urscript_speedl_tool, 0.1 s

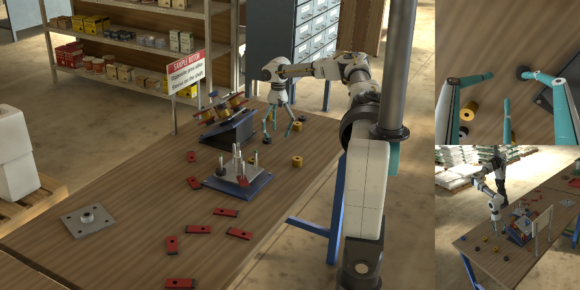R 238 955 1869, 0 100 0, -89 0 46, 76, tips 0 -44 200, 38 22 199, -39 22 200. Base. Camera 988, -1 48 88, 100 1 0

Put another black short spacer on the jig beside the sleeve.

speedl(in_tool([0.030, 0.029, 0.010, 0.00, 0.00, 0.00]), a=5)
rq_move(172)
set_thumb([0.000, 0.050, -0.150])
set_index([-0.050, -0.030, -0.150])
set_middle([0.050, -0.020, -0.150])
set_base([0.000, 0.000, 0.00])
